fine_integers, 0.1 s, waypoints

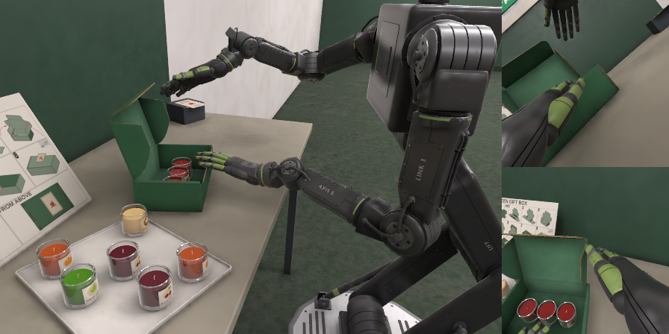R 562 -119 993, 7 60 -79, 100 -7 4, 29, tips 56 104 74, 27 144 97, 5 153 101, -18 145 97, -40 123 85. L 467 -17 785, 61 -17 -77, -72 28 -63, 29, tips 55 -104 75, 27 -142 98, 4 -153 102, -18 -145 97, -40 -123 86. Base. Camera 293 870 1257, 10 -90 -42, -99 -12 2
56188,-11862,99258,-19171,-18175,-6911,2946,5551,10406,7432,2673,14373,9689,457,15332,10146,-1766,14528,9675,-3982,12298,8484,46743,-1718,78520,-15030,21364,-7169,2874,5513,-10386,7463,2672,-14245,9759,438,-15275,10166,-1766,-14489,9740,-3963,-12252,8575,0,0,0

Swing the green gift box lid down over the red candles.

60273,-10168,101939,-21080,-20978,-4210,2975,5554,10434,7440,2669,14371,9693,424,15337,10116,-1763,14492,9789,-3983,12225,8521,46345,-1500,76001,-15527,21943,-6669,1367,5536,-10375,7467,2772,-12645,11259,432,-15361,10215,-1764,-14497,9778,-3763,-11252,9475,2,-9,-3
